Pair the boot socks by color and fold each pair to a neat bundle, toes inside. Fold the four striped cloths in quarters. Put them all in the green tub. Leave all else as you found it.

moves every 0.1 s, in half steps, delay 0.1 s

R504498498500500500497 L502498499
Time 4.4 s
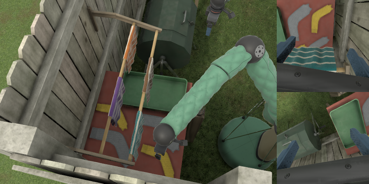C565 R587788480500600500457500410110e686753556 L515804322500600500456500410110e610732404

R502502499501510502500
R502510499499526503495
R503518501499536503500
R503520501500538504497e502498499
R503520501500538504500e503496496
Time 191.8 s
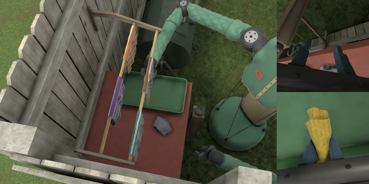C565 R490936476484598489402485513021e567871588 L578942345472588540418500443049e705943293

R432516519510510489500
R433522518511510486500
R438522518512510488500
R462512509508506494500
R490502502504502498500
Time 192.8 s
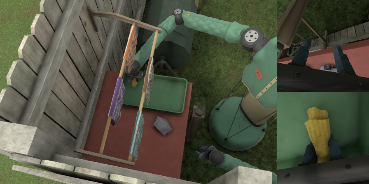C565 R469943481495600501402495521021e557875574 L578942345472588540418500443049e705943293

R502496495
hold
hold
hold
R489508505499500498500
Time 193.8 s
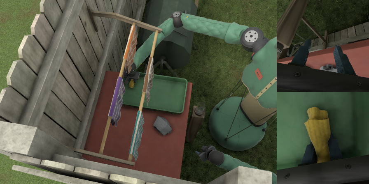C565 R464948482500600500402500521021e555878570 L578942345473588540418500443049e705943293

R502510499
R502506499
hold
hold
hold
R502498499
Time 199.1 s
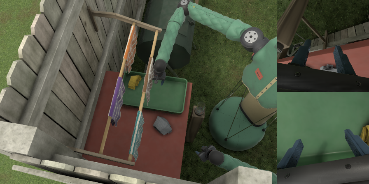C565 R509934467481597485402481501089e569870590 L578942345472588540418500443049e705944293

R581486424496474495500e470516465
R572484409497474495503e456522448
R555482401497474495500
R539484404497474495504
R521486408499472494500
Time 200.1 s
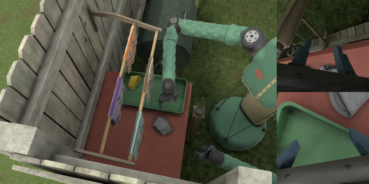C565 R528928422501598480412491454105e550881560 L578942345473588540418500443049e705943293

R488496424505474496500
R484496428505476497504
R479500432506478499500
R475502437506478499500
R473506442505478497500
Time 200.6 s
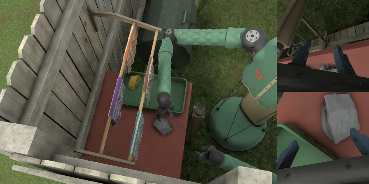C565 R524928404507599485423496436109e540882536 L578942345472588540418500443049e705944293

R474506450505478497500
R483502468
hold
R500496504501500502500
R502496504
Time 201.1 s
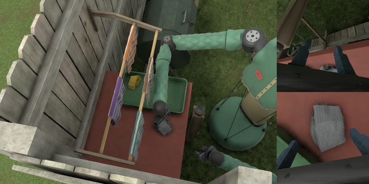C565 R519930393511599490433500426109e537882523 L578942345472587540418500443049e705943293

hold
hold
hold
R501498502
R500500504
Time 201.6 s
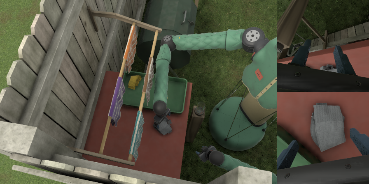C565 R519930393510599491433500426109e536882523 L578942345472587540418500443049e705944293

hold
R501498502
hold
hold
R497520499501502502500
R492542497504504503500
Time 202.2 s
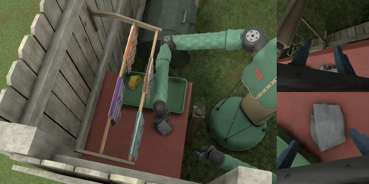C565 R518930394510599491433500426109e537882523 L578942345472587540418500443049e705943293

R493554494504504505500
R494548492505504506500
R502550490505504506500
R505548491
R508544494502502504500
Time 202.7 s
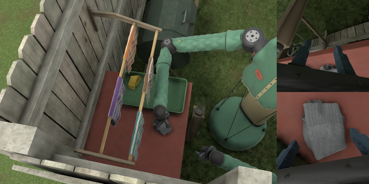C565 R517943392506600494430500428109e537887519 L578942345472588540418500443049e705943293

R507536497504502503500
R505526497
R502516499
hold
R503500501
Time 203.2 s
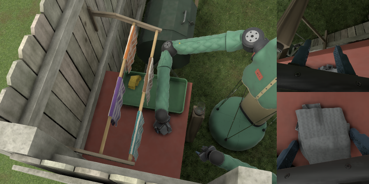C565 R518952390504600496429501429109e538890517 L578942345472587540418500443049e705943293

R503500501499500503497
hold
hold
R501502502498500501497
hold
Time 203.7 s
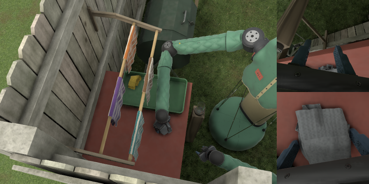C565 R518952390504600497429500429106e538890517 L578942345472587540418500443049e705944293

R501500502498502501497
hold
R501502502498500501497
hold
hold
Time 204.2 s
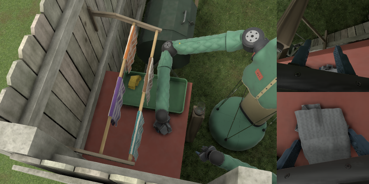C565 R518952390504600497429500430098e538890517 L578942345472587540418500443049e705944293

R501500502498500501497
hold
R501500502498500501497
hold
R503500501498500501497
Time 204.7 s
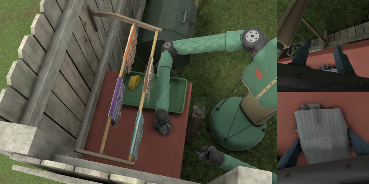C565 R518952390504600497429501430092e538890517 L578942345472587540418500443049e705944293

hold
R501500502498500501497
hold
R501502502498500501497
hold
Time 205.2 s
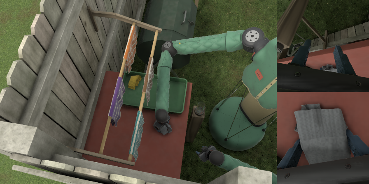C565 R518952390504600496429500430087e538890517 L578942345472587540418500443049e705944293

R501502502498500501497
hold
R500502500498500501497
hold
R503500501499498503497
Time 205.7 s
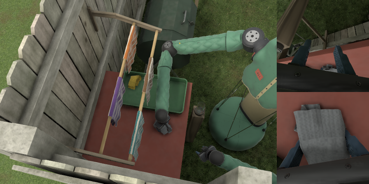C565 R518952390504600496429501430079e538890517 L578942345472587540418500443049e705944293

hold
R501502502498500501500
hold
R501502502498500501497
R501502502498500501496
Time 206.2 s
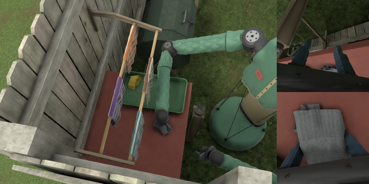C565 R518952390504600497429500429076e538890517 L578942345472587540418500443049e705944293

hold
R501502502498500501497
hold
R503502501498500501497
hold
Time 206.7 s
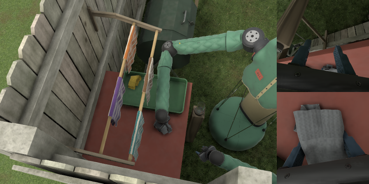C565 R518952390504600496429500429070e538890517 L578942345472587540418500443049e705944293

hold
R501502502498500501497
hold
R501502502498500501497
hold
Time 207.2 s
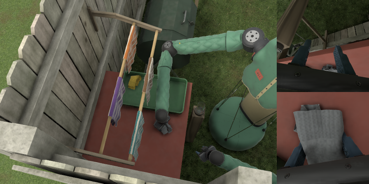C565 R518952390504600496429500430065e538890517 L578942345472587540418500443049e705944293

R503502501500500500497
hold
R501502502498500501497
R501500502
hold
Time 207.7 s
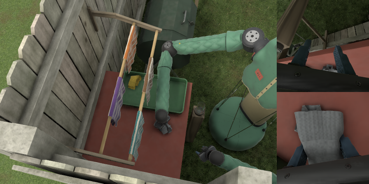C565 R518952390504600497429501430058e538890516 L578942345472587540418500443049e705944293

hold
R501502502498500501497
R501502502498500501496
hold
R503502501500500500497
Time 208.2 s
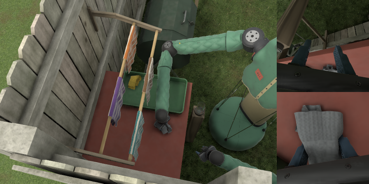C565 R518952390504600496429500430054e538890517 L578942345472587540418500443049e705943293

hold
R501502502498500501497
hold
R501502502498500501497
hold
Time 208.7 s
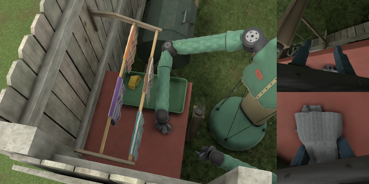C565 R518952390504600496429500430049e538890517 L578942345472587540418500443049e705944293

hold
R501502502500500500497
hold
R503502501498500501497
hold
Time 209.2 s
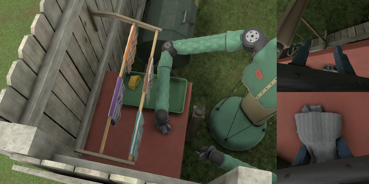C565 R518952390504600497429501430045e538890516 L578942345472587540418500443049e705944293

R501502502498500501497
hold
R501502502500500500497
hold
hold
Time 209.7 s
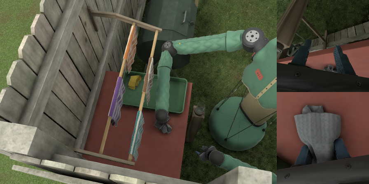C565 R518952390504600497429501430038e538890517 L578942345472587540418500443049e705944293

hold
R503502501498498501497
R503502501498498501496
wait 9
R501502502500500500497
R501500502
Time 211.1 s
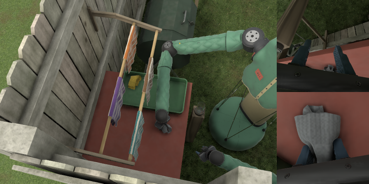C565 R518952390504600496429500429035e538890517 L578942345472587540418500443049e705944293

R501498502
R504490503498502501497
R504482503
R504470503498500501497
R504462500
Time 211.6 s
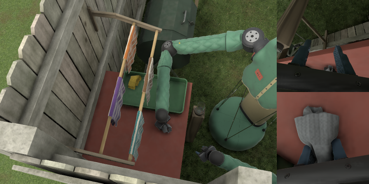C565 R518950390504600496429500430029e538890517 L578942345472587540418500443049e705944293

R509452500497502499497
R514444502496504497500
R518432505494504496500
R520430506494504496500
R513450505
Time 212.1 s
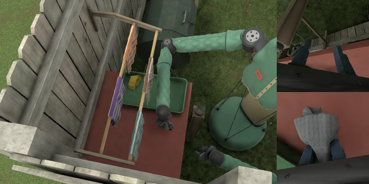C565 R521936390505600493427499431026e537886519 L578942345472587540418500443049e705943293

hold
R503496501499500498500
hold
hold
hold
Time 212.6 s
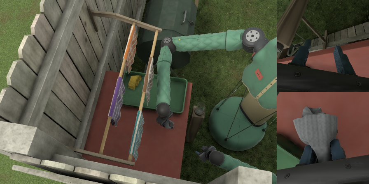C565 R522932391507599491427499432026e537884521 L578942345472587540418500443049e705944293

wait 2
R514476520496510500500
R525458539489518501500
R532456558487522501500
R533468566487522501500
R530482579488526503500
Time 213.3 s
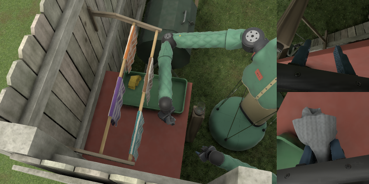C565 R526926398505599485420495440026e539883531 L578942345472587540418500443049e705943293

R528494588491528504500
R525498596494528505500
R525500601494530505500
R515502603494530505500
R506506608495530504500
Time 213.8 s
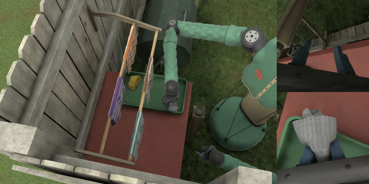C565 R532924420496597477408487462026e549881558 L578942345472587540418500443049e705944293

R490508602497528504500e554474587
R477512601497528504500e555468585
R463518599499526503500
R455522596499524503500
R440522584500522504500
